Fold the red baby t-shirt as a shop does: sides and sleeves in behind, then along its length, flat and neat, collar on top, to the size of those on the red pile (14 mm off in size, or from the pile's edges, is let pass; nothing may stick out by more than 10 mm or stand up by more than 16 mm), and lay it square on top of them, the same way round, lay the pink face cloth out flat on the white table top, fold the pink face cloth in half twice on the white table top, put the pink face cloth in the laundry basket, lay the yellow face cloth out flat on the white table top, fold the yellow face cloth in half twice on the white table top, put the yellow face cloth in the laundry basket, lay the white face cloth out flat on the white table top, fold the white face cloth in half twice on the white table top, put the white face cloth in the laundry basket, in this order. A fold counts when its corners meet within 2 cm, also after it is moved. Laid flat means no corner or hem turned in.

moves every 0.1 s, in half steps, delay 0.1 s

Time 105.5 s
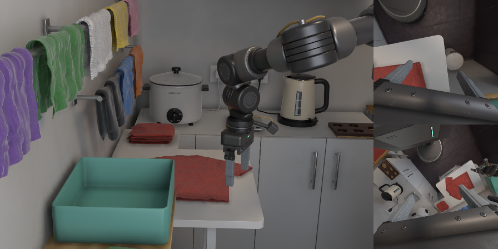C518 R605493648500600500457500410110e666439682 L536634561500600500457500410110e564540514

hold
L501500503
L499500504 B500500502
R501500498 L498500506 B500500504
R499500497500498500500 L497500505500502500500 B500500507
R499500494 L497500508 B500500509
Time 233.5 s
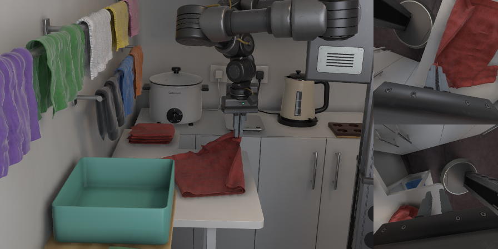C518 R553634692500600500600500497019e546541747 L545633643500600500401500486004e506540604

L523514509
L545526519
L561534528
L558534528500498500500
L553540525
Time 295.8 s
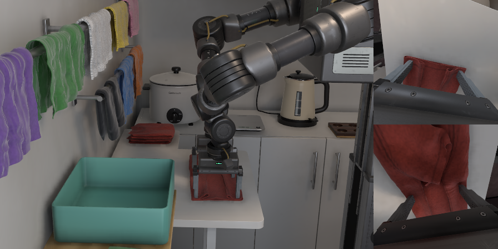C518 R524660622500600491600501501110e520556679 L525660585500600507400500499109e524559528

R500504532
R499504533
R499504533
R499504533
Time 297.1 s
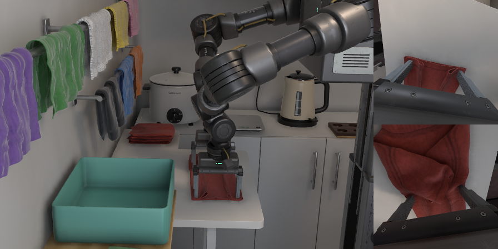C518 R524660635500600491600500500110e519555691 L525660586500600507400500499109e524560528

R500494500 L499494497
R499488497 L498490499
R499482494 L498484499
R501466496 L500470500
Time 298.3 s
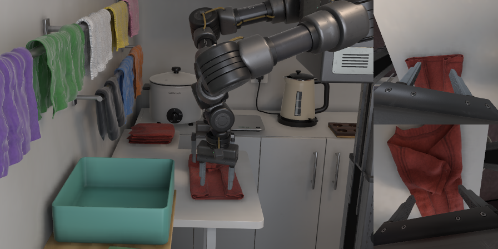C518 R524652633500600495600500500103e518549688 L524653588500600508405497531063e522555529

R502500497506500499500 L500500514501538503487
R499500497504500501500 L499502512501538503500
R498500496504500501497 L498500513502538504486
R499500497504500501500 L499500512502538504500
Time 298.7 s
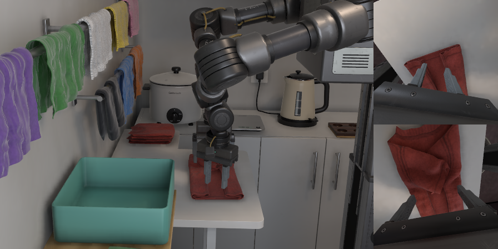C518 R524652633500600498600500500100e518549685 L524653591500600509416495554037e520553531

R501500496504500501500 L499500512502536504500
L500502507501524503500
L501500503
hold
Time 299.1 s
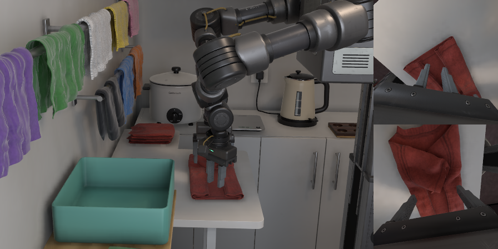C518 R524652632500600501600500500100e518549682 L524654593500599510429493570030e519553533

hold
R500500534e495490528 L502500504
R501500569 L502500508
R499500592 L502498511
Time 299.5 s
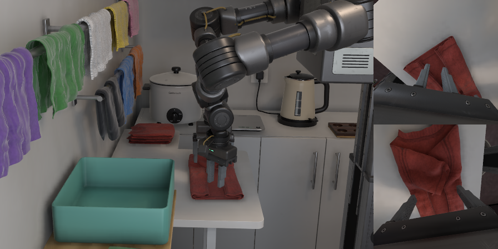C518 R524652636500600501600500500100e518549683 L524653593500599510429492570030e519553533

R500502588 L501500513499498497500
R501514559 L502510508
R500526524 L502522501500500500500
R502534501 L501530496
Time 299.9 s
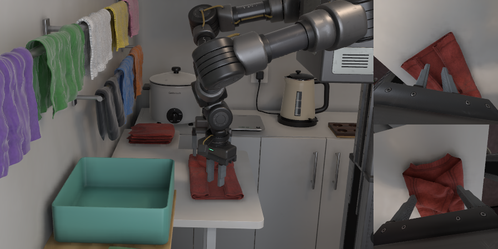C518 R524654650500600500600500500100e517548698 L524654595501600510428494569030e519554535

R499532497 L501532496
R499520497 L500520500
R500510500 L501508503
hold
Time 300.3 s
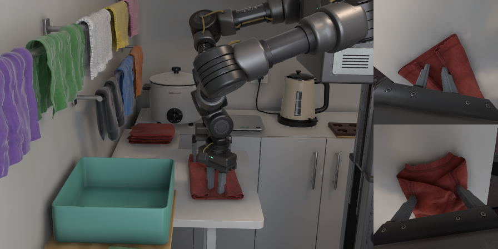C518 R524659650500600501600500500100e518552698 L524659594500599510429493570030e520558535

R502500501
hold
hold
R500502500498500499500 L500504500
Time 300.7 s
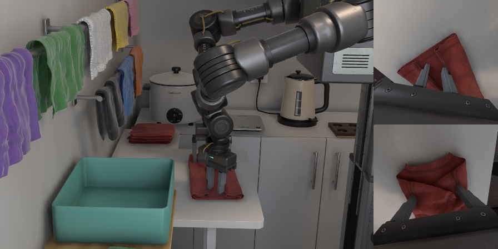C518 R524659650500600501600500500100e518553698 L524659595500599510429493570030e520558535

R501506503 L500506500
hold
L500502500
hold
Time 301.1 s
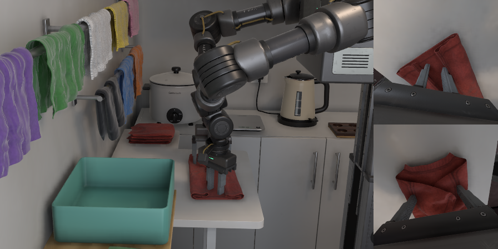C518 R524660650500600500600500500100e519553699 L524660595500599510429493570030e520558535

hold
hold
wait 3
L500502500503500499500
R500502500
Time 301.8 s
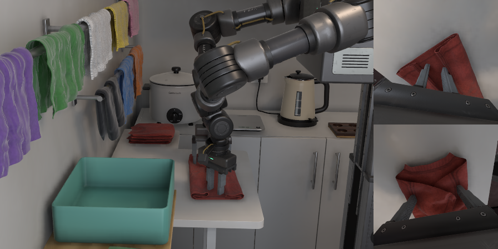C518 R524660650500600500600500500100e519553699 L524660595500599510429493570030e520558535

L500500500500500500500
R500504500 L500502500
hold
R496502502500496500500 L502502501500498500500
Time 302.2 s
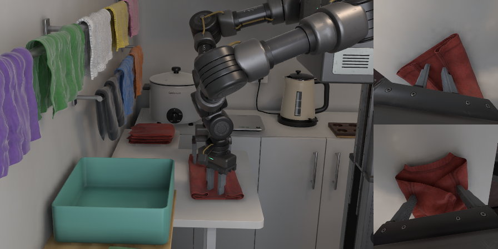C518 R524660650500600500600500500100e519553699 L524660595500599511429493570030e520558535

R486502503500492500500 L503502502500492500500
R478502504500486500500 L504502505500486500500
R472502502500484500500 L505502506500482500500
R469502503500482500500 L505502506500482500500
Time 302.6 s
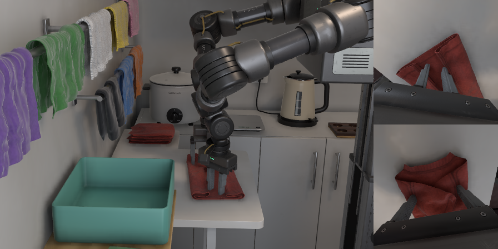C518 R522660650500600500600500505100e518553699 L525660595500599510426493566030e520559535

R466502503500480500500 L507502507502480501500
R464502502500478500500 L509502508502478501500
R463500501500476500500 L509502511500476500500
R462502498500474500500 L511502512501476498500
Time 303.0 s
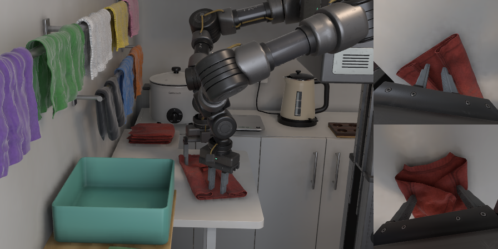C518 R516660651500600500598500518100e518551698 L526660596498599511418492556030e521560536

R462502498500474500500 L510502514501474498500
R462502498500474500500 L511502515500472500500
R461502497500472500500 L512502518500472500500
R459502496500470500500 L514500519500470500500
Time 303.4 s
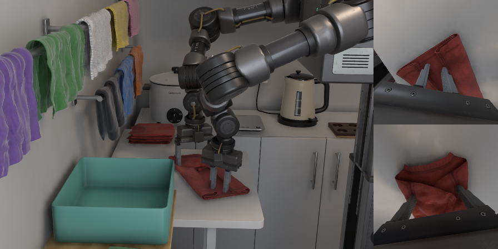C518 R509660650501600500594500535100e518550695 L528660598497599510409493541030e521563538

R460502494500470500500 L514500519500470500500
R461502493500470500500 L514502522500470500500
R464502489500470500500 L514502522500470500500
R465502488500468500500 L515502525500468500500
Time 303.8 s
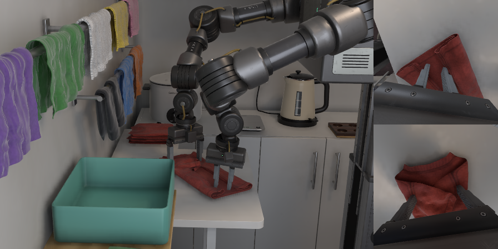C518 R501660650501600500585499553100e517548691 L530660602495599509403493523030e521565541

R468502487500468500500 L513502526500468500500
R469502486500468500500 L512502528500468500500
R470502484500470500500 L512502528500468500500
R470502484502470501500 L512502528500468500500
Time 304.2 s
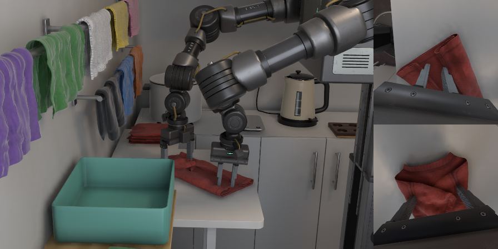C518 R495660647501600500572500570100e517548686 L533660607493599508400493501030e521568547

R474502482500468500500 L511502530500470500500
R475502480500468500500 L511502530500470500500
R478502480499468502500 L511502530500470500500
R480502479500470500500 L510502531502470501500
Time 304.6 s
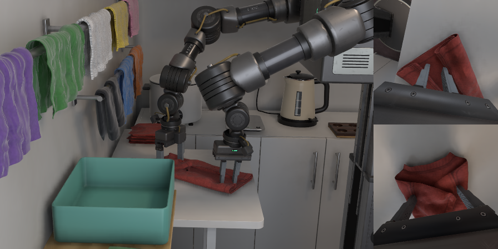C518 R490660644501600500556500583100e518548679 L535660612492599506402493481030e522571554

R483502479500470500500 L508502530500470500500
R486502478500472500500 L508502530500472500500
R489502478500472500500 L507502529500472500500
R489502480500474500500 L507502529499474502500
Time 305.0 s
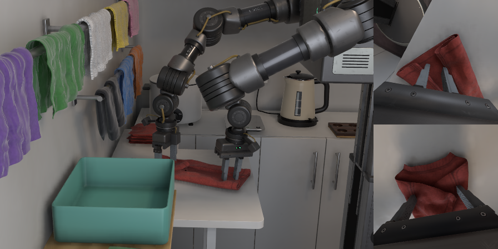C518 R486660640501600500538500592100e519549673 L537660618491599505408493462030e522573561

R492502480500474500500 L505502528500474500500
R494502481500476500500 L505502528500476500500
R495502479500476500500 L503502527500476500500
R495502482500478500500 L503502524500478500500
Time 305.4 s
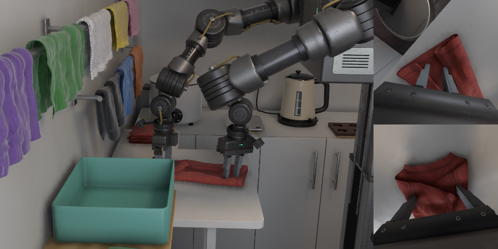C518 R484660636501600500522500598100e521549667 L538660624490599503416493446030e523575568

R497502483499480502500 L502502521500480500500
R497502486499482502500 L501502520500482500500
R500502486500484500500 L502502518500484500500
R501502488500488500500 L501502513499488502500
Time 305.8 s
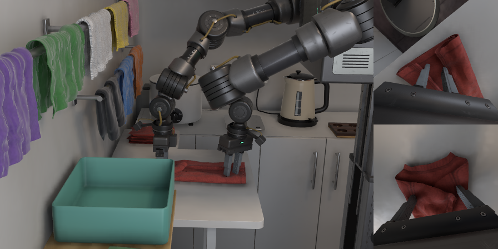C518 R484660633500600500508500600100e522550664 L539660628490599501424493435030e524576573

hold
R498502499 L501502503500498500500
hold
hold
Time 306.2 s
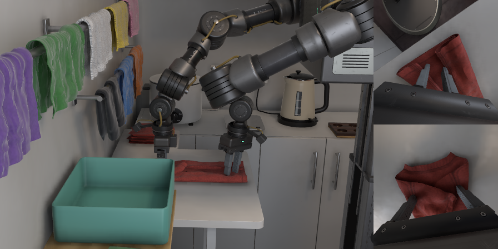C518 R484660631500600500502500600100e523550663 L539660630489599500428492431029e525576576

hold
R500482500 L498486499e489478505
R500464500e490474515 L498468499e479456512
R499450502e487466522 L499456502e472440519
R505452503500504500493e486472527 L501458498500502500500e475440519
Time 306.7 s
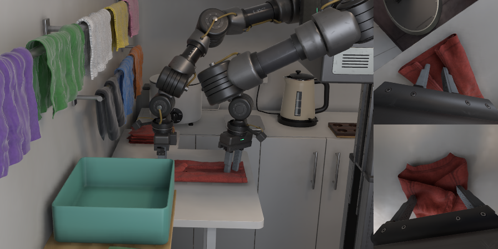C518 R483657631500600500503500600100e522547664 L539658630489599501428493431030e523572577

R522462510500516500500e484476545 L505466493500508500500e478444514
R542476517498530499488e483488563 L505478486497516501500e482450509
R553486522497538498500 L508488481497522501500e485454507
R556486524497540498493 L508490481496522499500e485456504
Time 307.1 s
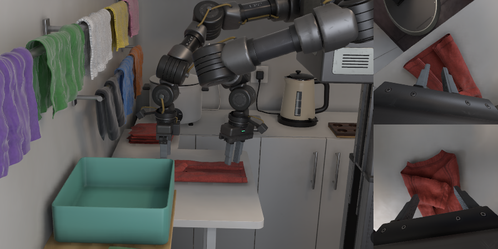C518 R487650633500600500512500599086e518543672 L539651628489599501425492435030e519561579

R556488524497540498500 L508490481497522498500e490466500
R556488524497542498493 L508488481498522499500
R556488524498540496500 L508488481497522501500
R556486524499540497493 L509488480497522501500
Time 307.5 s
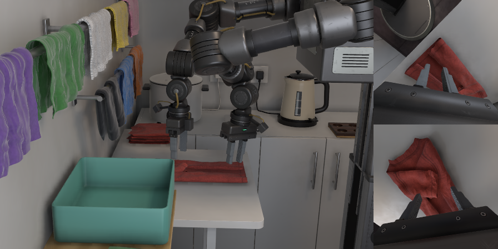C518 R498647638500600497539503592072e516542686 L541649625489599501416491447030e517554580

R556486522498540499500 L506488480497522501500
R554488523497540498492 L506488480498522499500e493476495
R556488524497540498500 L507490483497522501500e493476500
R556488524497542498493 L507490483497522501500e494480498
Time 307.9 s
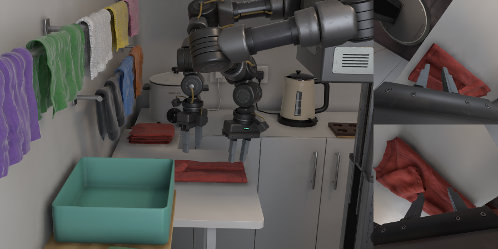C518 R509644642500600495562503578057e516542696 L542647621489599501409490460030e516552578

R556488524497540498500 L508488481497522501500
R556490522497540498497 L508490481498522499500
R556496510497538501500 L509496487500520500500
R557506498496538502496 L508504491502518501500
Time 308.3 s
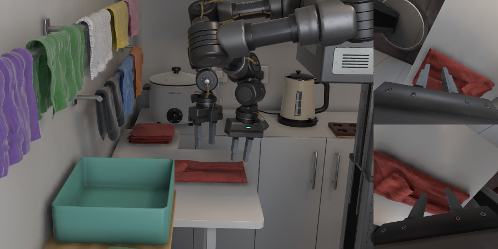C518 R520642647500600493581504558047e517544705 L544644618489599501404490475030e515549577

R559512492496536502500 L511508495504516501500
R557514491496536502496 L509508497506516502500
R559514492496536502500 L509508497506516502500
R557514491495534504497 L509508497506516502503
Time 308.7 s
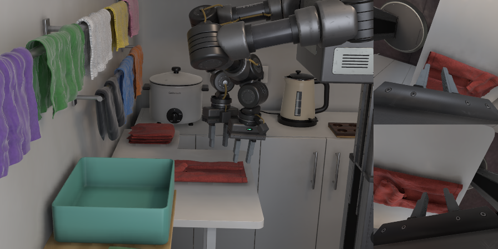C518 R531644646496599491593507536039e518549706 L545646616489599504402490486030e515550574

R557512491495534504500e504528476 L509506497506516502500
R559512492495536504496e503528471 L509506497506516502500
R557512491495536504500e505528462 L511508495506516502500
R555512492495534504500e505530457 L511508495504514501500
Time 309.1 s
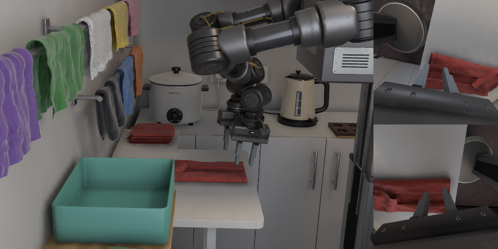C518 R542646645491599489599510513032e519555702 L547647616488599510401489497033e515553571

R535508495496522502500e503518471 L507504497503508502500
R516504499e502508487 L501502498502504501500
hold
hold
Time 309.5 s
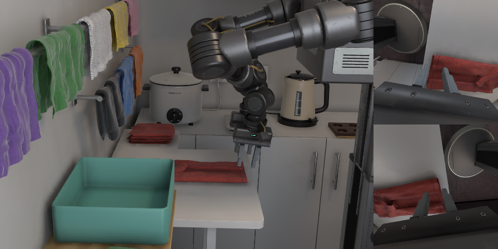C518 R549648644487598488599512497032e520559696 L549648615488598513401488503033e515555568

hold
R501514498501500498500 L501514503498500499500
R501528496502500497500 L501526506
R501538496 L501536506498498496500
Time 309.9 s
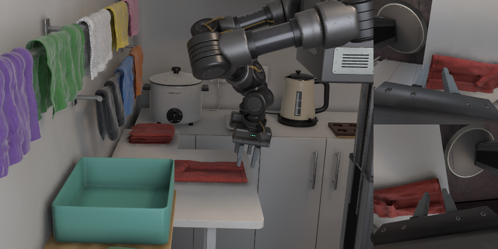C518 R549649644488599488599512497032e520560696 L548649615488599513401488503033e515555568

R499538497501500498500 L501536506
R499536497501500498500 L501536503
R500532500 L502534501e508522498
R500522500 L498522499e506512499
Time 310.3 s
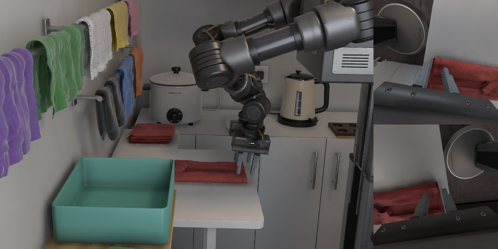C518 R549656643490599489599510497032e523566697 L549656616490599511401490503033e517561567

hold
L500500500
hold
hold
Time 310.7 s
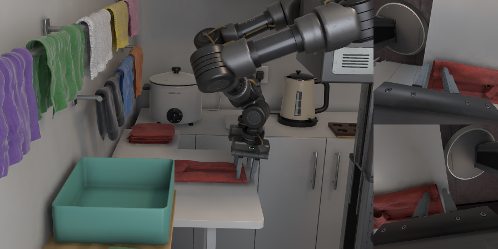C518 R549659643490599489599510497032e524568698 L548659616490599512401490503033e518562567

R501500498
R501502498 L500504500
R501506498 L500506500
R500506500 L501508498
R500506500 L501506498
R500506500 L500506500
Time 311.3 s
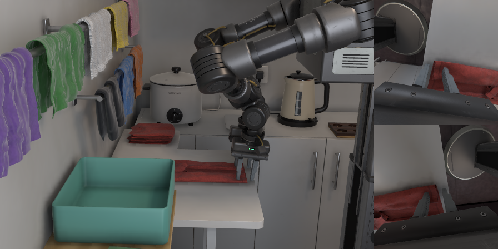C518 R549660643490599489599510497032e524568698 L548660616490599512401490503033e518563566

R500506500499498502500 L502506501500502500500
R500506500 L502508501
R500500500500500500500 L500500500500500500500
hold
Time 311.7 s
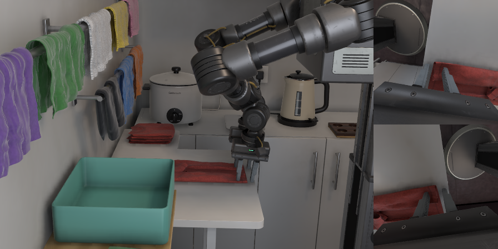C518 R549660643489599489599511498031e524569698 L549661616490599512401490504032e518564566

hold
hold
hold
hold
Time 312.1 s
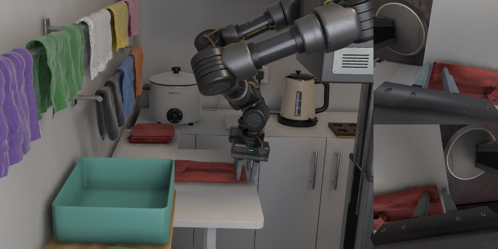C518 R549660643490599489599510497032e524569698 L548660616490599512401490503033e518564566

hold
R500502500
L500502500
R500504500 L500504500
R500504500500500500496 L500506500500500500495
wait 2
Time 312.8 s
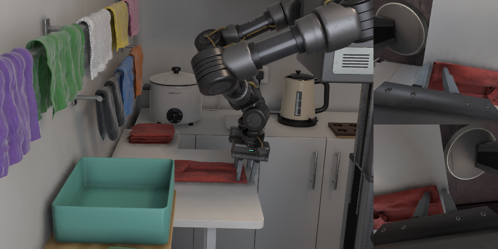C518 R549660643489599489599510497031e524569698 L548661616490599512401490503032e518564566

L497504501
R500504500500500500496 L497504501500500500496
hold
R500504500
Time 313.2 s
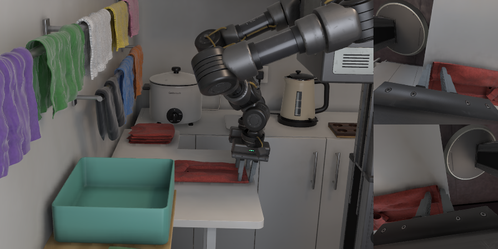C518 R549661643489599489599510497024e524569698 L549661616490599511401490503024e518564566

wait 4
L499506502
R500506500
L500504500
R500504500
hold
hold
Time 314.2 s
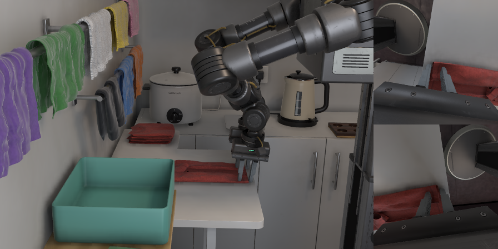C518 R549661643489599489599510497024e524569698 L549661616490599511401490503024e518564566

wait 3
L497506501
R500506500
L499504502
R500504500
hold
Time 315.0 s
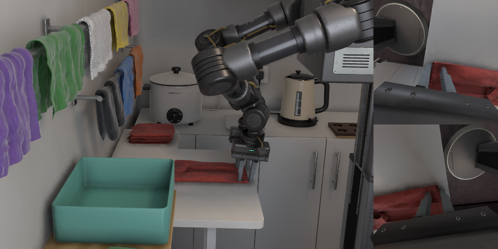C518 R549661643489599489599511497024e524569698 L549661616490599511401490503024e518564566

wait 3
R500506500
hold
R500504500
L499506502
hold
L500504500
R500506500
hold
R500504500
L497506501
hold
hold
R500506500 L500504500
hold
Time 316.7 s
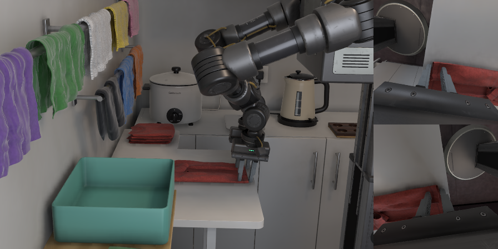C518 R549661643489599489599510497024e524569698 L549661616490599511401490503024e518564566

hold
R500504500
L499506502
hold
hold
L500504500
R500506500
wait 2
R500504500
L497506501
hold
R500504500500500500495 L500504500500500500495
R500506500
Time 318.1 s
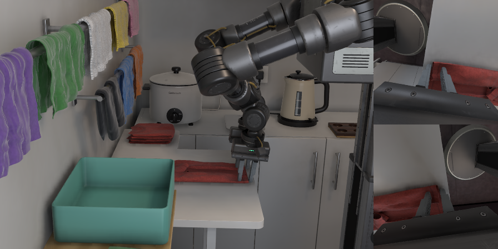C518 R549661643489599489599510497024e524569698 L549661616491599511401490503024e518564566

hold
R500504500 L499506502
R500504500498500499496 L500506500500500500496
hold
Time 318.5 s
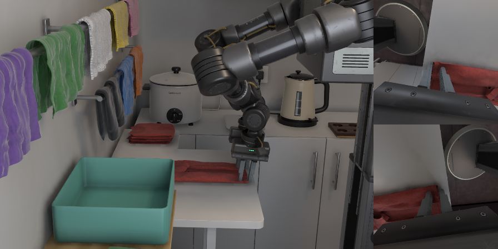C518 R549661643489599489599511497019e524569698 L549661616490599511401490503019e518564566

R502506501500500500496 L501504498500500500496
hold
R503504499501500498494 L503506499501500498494
R503504499499500497494 L503506499501500498494
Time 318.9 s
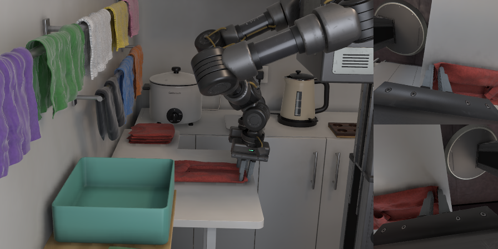C518 R549661643488599489599511497012e524569698 L548661616489599511401489503012e518564566

R503506499
R502506501
L503504499
hold
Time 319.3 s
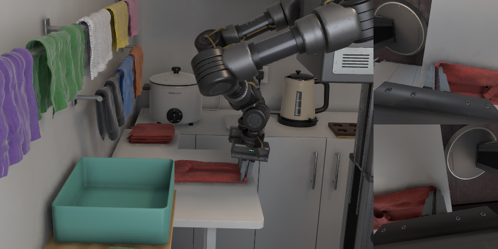C518 R549660642489599489599511497005e524569698 L548661616489599512401489503006e518564566

R502504501 L503506499
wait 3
R502506501
hold
L503504499
hold
R502504501 L502506501
hold
hold
R502506501
L503504499
hold
hold
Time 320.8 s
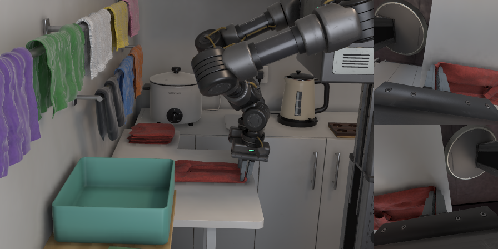C518 R549660642489599489599511497005e524569698 L548660616489599512401489503006e518564566

L500506500
hold
R502504501
hold
R502506501
hold
L503504499
hold
L500506500
R502504501
hold
hold
R502506501
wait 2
L502504501
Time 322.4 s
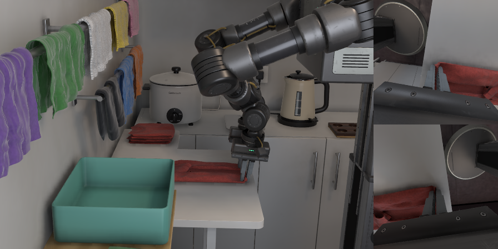C518 R549660642489599489599511497005e524569699 L548660616490599512401489503006e519564565

hold
L500506500
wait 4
R502504501
hold
R502506501 L500504500
hold
hold
hold
L500506500
R502504501
hold
R502506501
hold
hold
hold
R504500501 L504498501498500499500
R507494500 L507494500
